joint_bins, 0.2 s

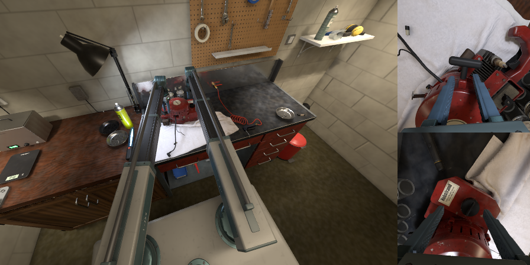R joints 6 236 236 0 -89 -111, 923 -263 158, 2 0 -100, -97 -26 -1, 80. L joints -15 219 221 -1 -90 -38, 861 -49 158, 0 2 -100, 80 60 1, 36. Torso joints 808. Camera 36 -25 854, 60 -20 -77, -32 -95 0

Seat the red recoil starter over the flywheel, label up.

128 128 128 128 128 128 254 128 128 128 128 128 128 114 128
